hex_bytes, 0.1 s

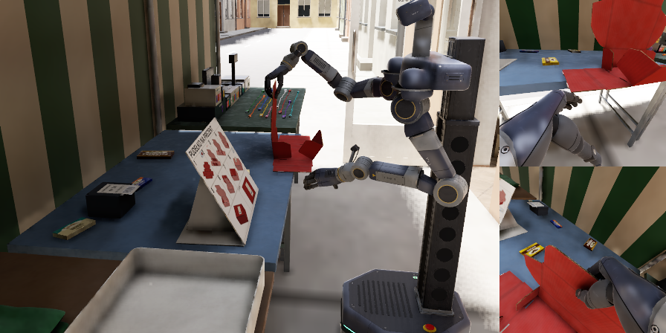R 105 340 2020, 0 97 -26, -99 -3 -12, 0, tips 15 42 124, 20 55 125, 4 52 125, -12 48 122, -28 50 109. L 280 645 1727, -4 73 68, 97 18 -13, 96, tips 15 12 123, 21 -106 124, 4 -106 125, -13 -107 122, -28 -103 103. Base. Camera 1398, 0 31 95, 100 1 0

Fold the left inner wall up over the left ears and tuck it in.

800800800800800800FFF80080080080080080080080080080080080080080080080B7EF7E1800800800000800800800800800800800800800800800800800800800800800800
